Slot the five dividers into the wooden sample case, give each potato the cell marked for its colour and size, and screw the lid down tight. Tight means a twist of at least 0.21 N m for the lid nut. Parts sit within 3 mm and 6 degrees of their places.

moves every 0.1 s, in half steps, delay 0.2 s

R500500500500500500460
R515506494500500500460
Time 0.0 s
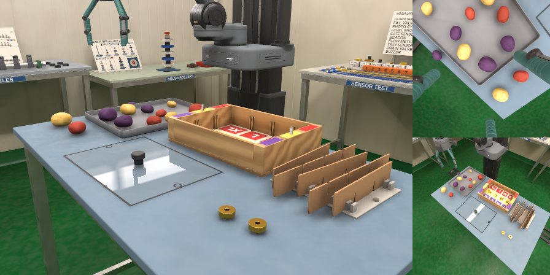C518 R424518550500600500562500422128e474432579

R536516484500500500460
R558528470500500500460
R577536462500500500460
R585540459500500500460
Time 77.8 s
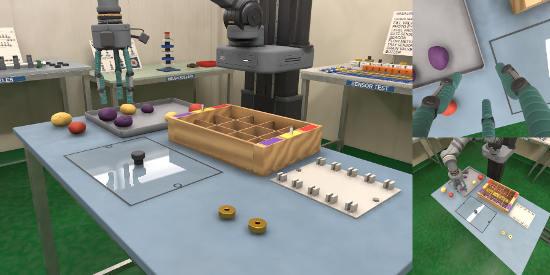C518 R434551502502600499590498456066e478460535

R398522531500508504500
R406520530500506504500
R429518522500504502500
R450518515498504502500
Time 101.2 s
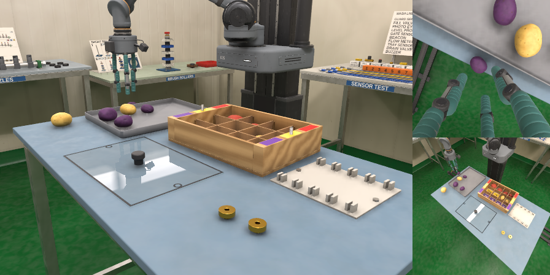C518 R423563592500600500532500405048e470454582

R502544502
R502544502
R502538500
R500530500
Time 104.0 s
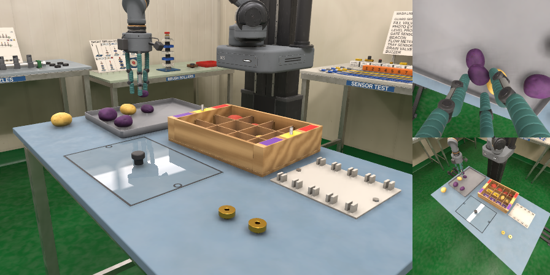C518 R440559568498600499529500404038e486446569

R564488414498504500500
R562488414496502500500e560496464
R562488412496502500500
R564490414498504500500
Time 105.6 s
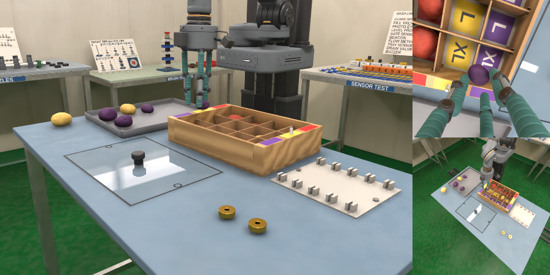C518 R494552492497600496520496402038e527445535

R564502412496502500500
R562506412496504500500
R562508414
R559512416496502502500
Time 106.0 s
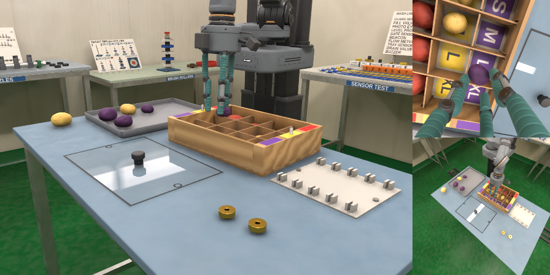C518 R508552474496600495518495402038e533451525

R557516422496502500500
R543522440496502500500
R524522462
R510514483
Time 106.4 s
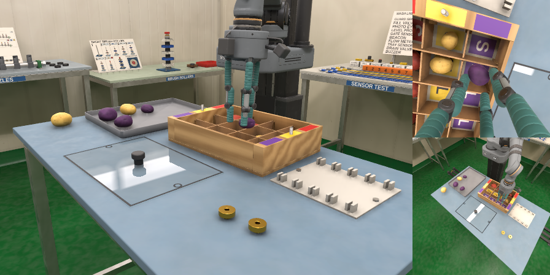C518 R521555456495600494516494401038e539460514

hold
hold
hold
R498514500
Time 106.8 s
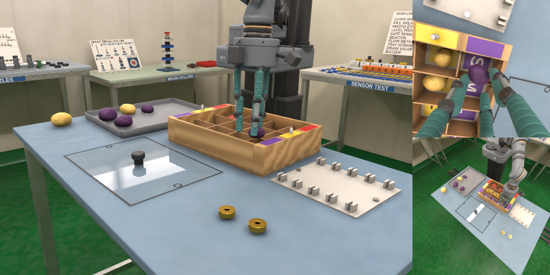C518 R524558450496600492515493401038e540464510

R498528500
R498536498
R498534498
R500530500
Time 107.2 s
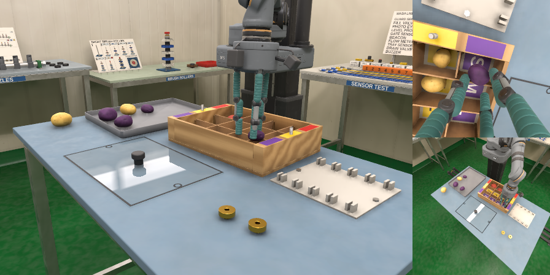C518 R524561450496600492516493401038e540465510

R500526502500502500515
R500516500500500500507
hold
hold
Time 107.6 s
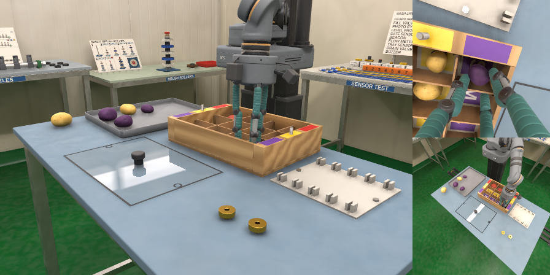C518 R524567450496600492515493401039e539469508

hold
hold
R500502500
hold
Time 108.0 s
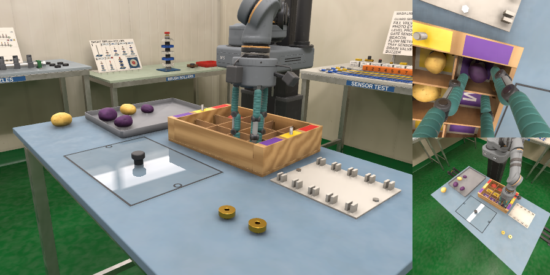C518 R524568450496600492515493401045e539469508

R500496500
R500474500
R500452502
R493446509
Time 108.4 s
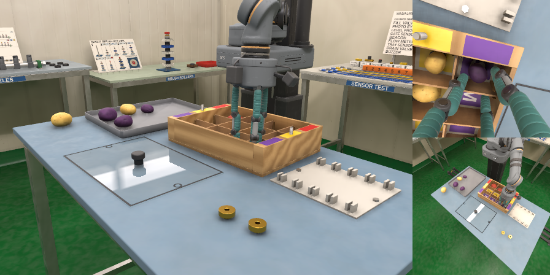C518 R524568450496600492515493401045e539469508

R480454518500502500526e494472519
R454466537502502500500e481468528
R436474553e472466535
R423482564502500498500
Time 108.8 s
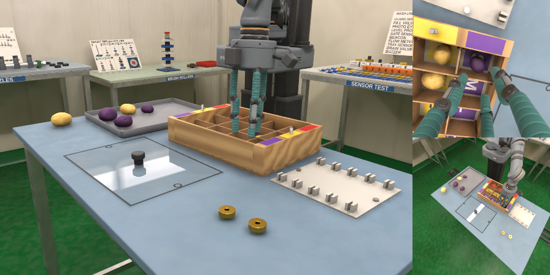C518 R522558452496600492515493401045e539463512

R422488568
R420492570504500498500
R420494570
R418496570
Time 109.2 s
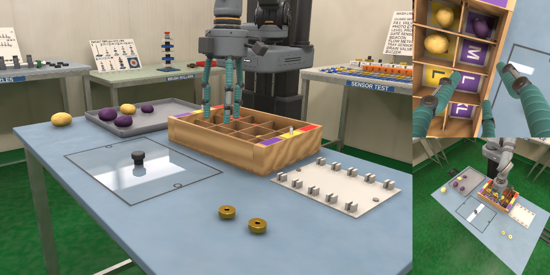C518 R507554465496600492515493401072e532455520

R418496570504500500500
R418496570
R418498568
R420500570502500498500
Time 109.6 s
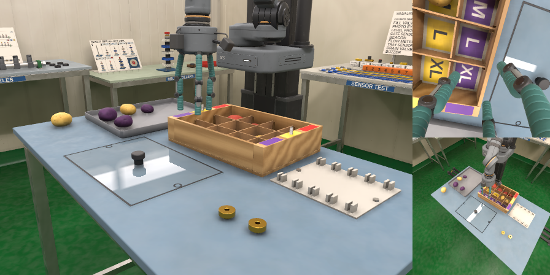C518 R489552480497600494515495401071e522450527

R420500570
R418500570504500500500e451504527
R418502570
R420502568
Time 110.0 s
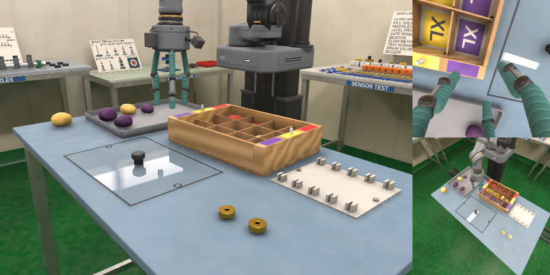C518 R472552496498600495515495401071e511448534

R418502568502502498500
R418502570
R418504570502500500500
R422504568502500500500
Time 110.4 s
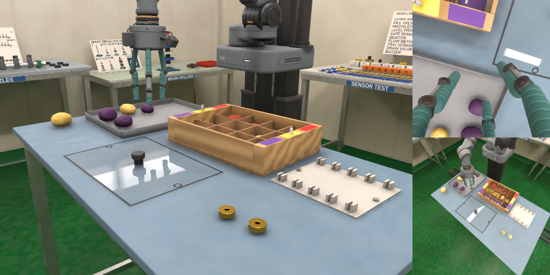C518 R455552511498600497515497401071e499449541

R420504568502500500500
R418506568502500500500
R418508568502500500500
R422510566502500500500e438528530
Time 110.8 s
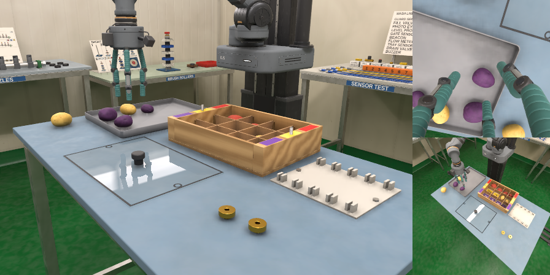C518 R438553526499600498515498401071e486451548

R427510562502500500500
R444512548
R462512534
R482506514
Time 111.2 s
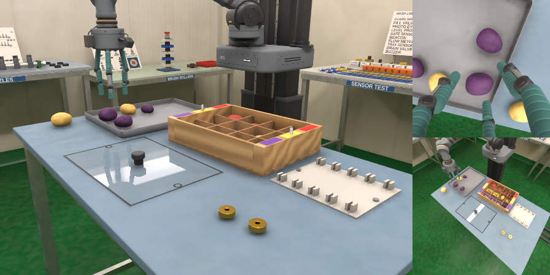C518 R421555540500600499515499401071e473456554

R496500504
hold
R500500500
R498502500500502500503
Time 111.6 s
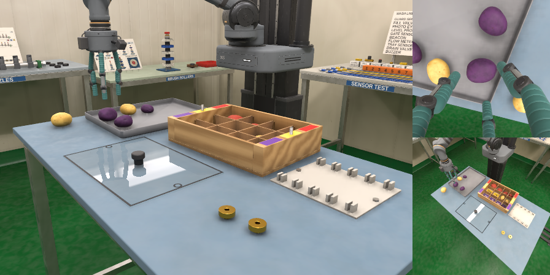C518 R416557545500600499515500401071e469458557

R500514500500508500500
R502528498500516500500
R502538498500520500500
R500540498500522500500
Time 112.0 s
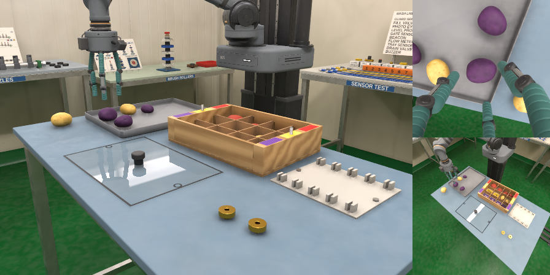C518 R416558545500600500513500401074e469458557

R498538498500516500500
R500532498
R500530500500502500500
R500528500
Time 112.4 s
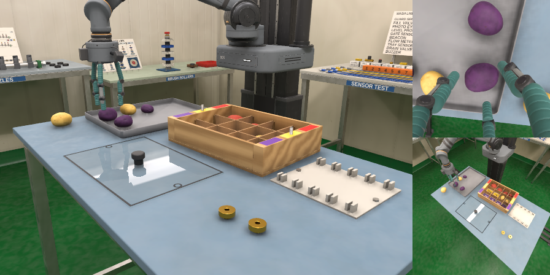C518 R416566544500600500498500400074e467463556

R500518500
hold
hold
R500500500500500500460
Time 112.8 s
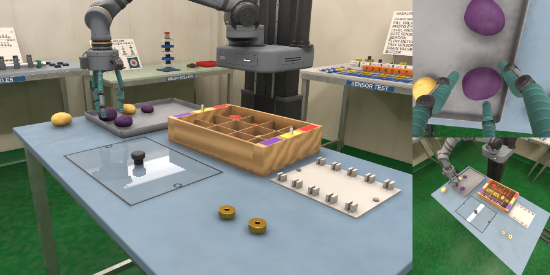C518 R416572544500600500497500400074e465466555

R500502500500500500460
R500502500500500500460
R500500500500500500460
R500500500500500500460
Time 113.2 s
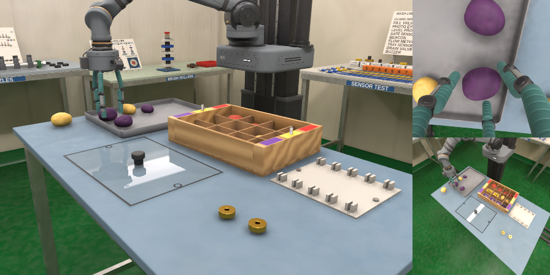C518 R416572544500600500497500400068e465466555

R500500500500500500490
R500500500500500500490
R500500500500500500490
hold
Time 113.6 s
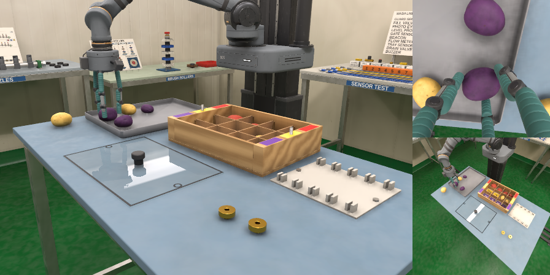C518 R416572544500600500497500400059e465466555

hold
R506476497500498500500
R517454488
R539442472500494500500
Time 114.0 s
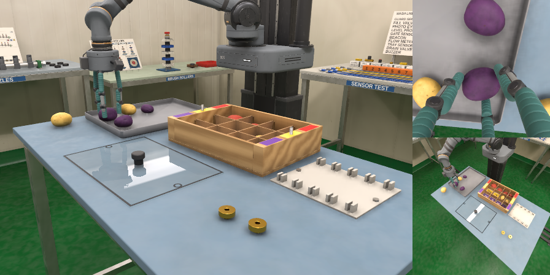C518 R416572544500600500497500400059e465466555

R561444458502492500500
R574454446502490500500
R581464442500490498500e569470473
R581472440500490498500
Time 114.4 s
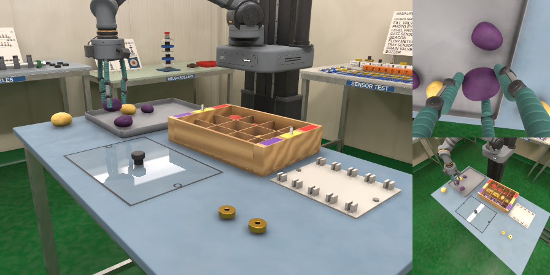C518 R424561539499600499501499400059e474458553

R583476441500490498500
R583480439500488498500
R583482439500488498500
R583486439500490498500
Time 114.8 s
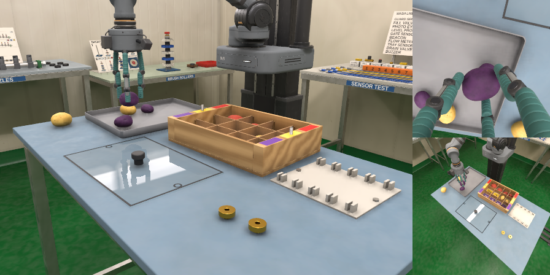C518 R441554526499600500509500400059e489451547

R585488439500490500500
R585492439500488500500
R585494439500488500500
R585498439500488498500
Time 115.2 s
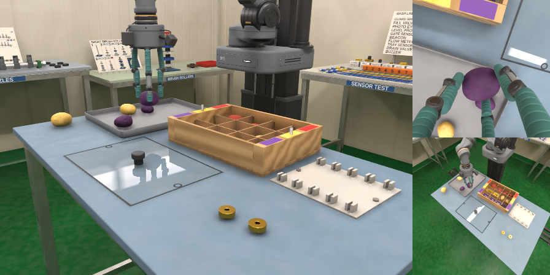C518 R459551512500600500517500401059e502447541

R583500439500490498500
R583506439500490498500e551512471
R579512442500490500500
R563520455498492500500
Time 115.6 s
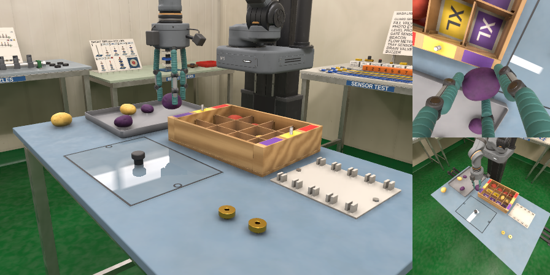C518 R477551499500600500525500403059e513447535

R544526469498494500500
R520532482
R507538493500498500500
R500538498
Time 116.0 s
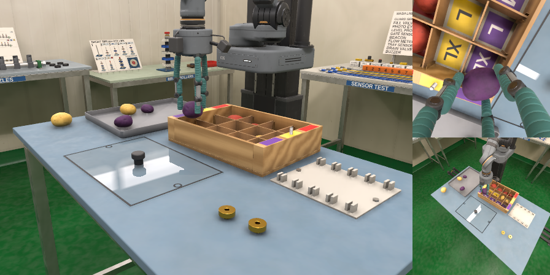C518 R491555489500600500531500405059e521450529

R500534500500500500514
R500522502498500500506
hold
hold
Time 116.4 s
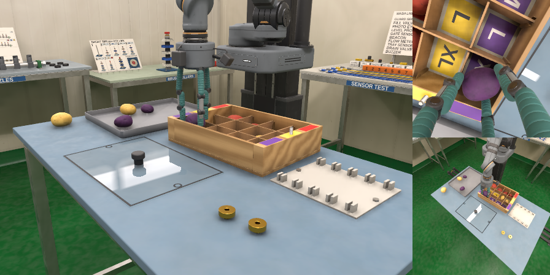C518 R492563488500600501532501405059e520454526

hold
hold
R500476500
R496454504
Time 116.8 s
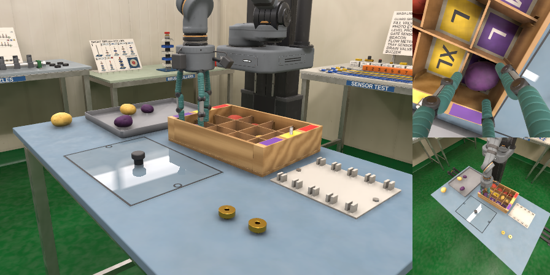C518 R492564488500600500532500405065e520455526

R474450517
R450460533
R427474546
R414486555
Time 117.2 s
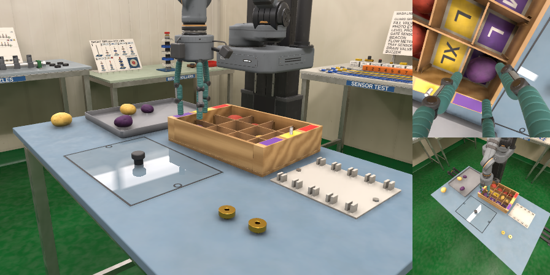C518 R490556489500600499532500405065e520450529

R409494559
R409498559
R407502558
R407506558e443514526
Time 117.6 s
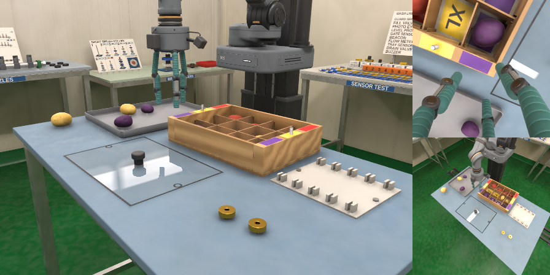C518 R472552501500600499532499405065e510448535

R407508560
R409510559
R411514557
R418518553
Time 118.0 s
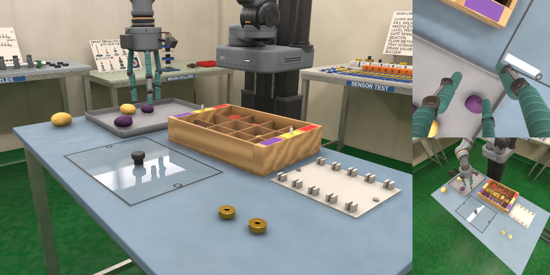C518 R453553514500600500532499405065e496450541

R437518541
R459516526
R481510512
hold
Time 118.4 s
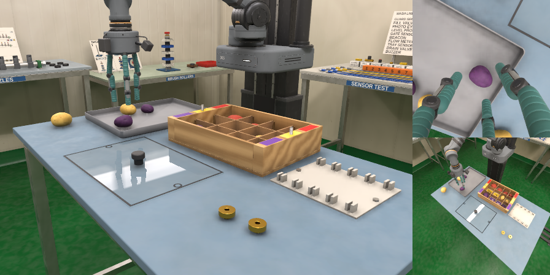C518 R436557525501600500532499405065e483454546

hold
hold
R500520500
R498542500
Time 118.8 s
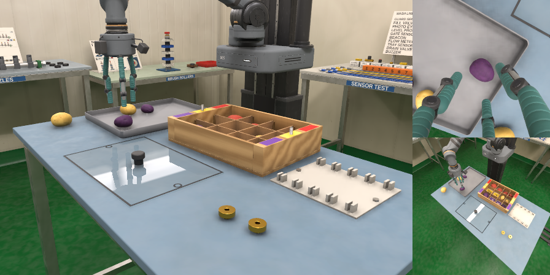C518 R433558527500600500532500405065e481455547

R498552500
R498548500
R500540500
R500532500
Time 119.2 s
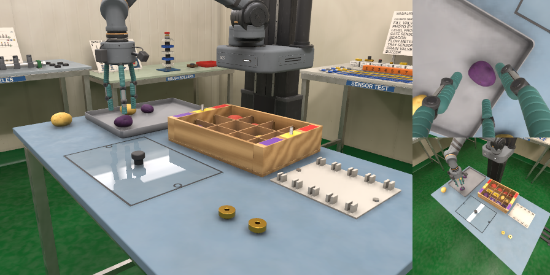C518 R433565527500600500532500405065e479459546

R498518500500500502500
hold
R500500502
R502500502500500500460
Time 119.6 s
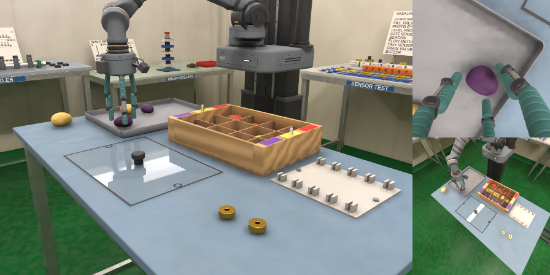C518 R433572527500600500532500405065e477463545

R500500500500500500460
R500502500500500500460
R500502500500500500460
R500500500500500500460
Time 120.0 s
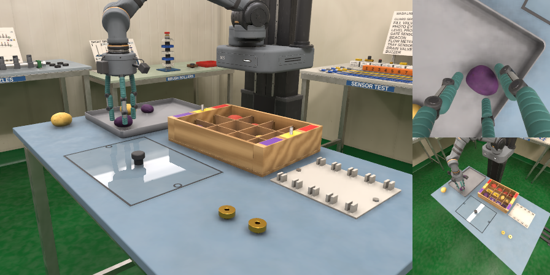C518 R433572527500600500532500405058e477463545

R500500500500500500490
R500500500500500500490
R500500500500500500490
hold
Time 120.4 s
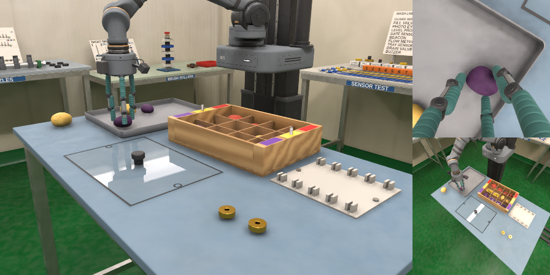C518 R433572527500600500532500405051e477463545

hold
R507476495
R519452488
R541440472502502500500
